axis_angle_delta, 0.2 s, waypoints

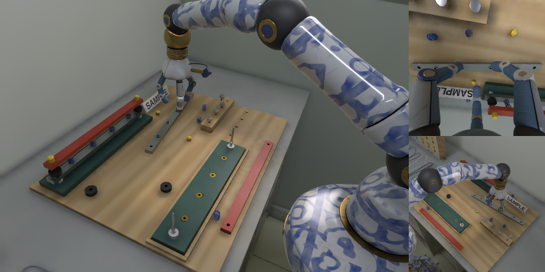R 648 -205 87, 0 0 -100, 36 93 0, 59, tips 0 -38 147, 33 19 147, -32 19 147. Base. Camera 246 485 564, 32 -73 -61, -89 -44 6

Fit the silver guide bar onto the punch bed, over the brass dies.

position: 0.0 0.0 0.0; rotation: -0.25 -0.96 -0.08 0.2; gripper: 5.9; thumb: 0.0 0.0 0.0; index: 0.1 0.1 0.0; middle: 0.0 0.0 0.0
base: 0.0 0.0 0.0
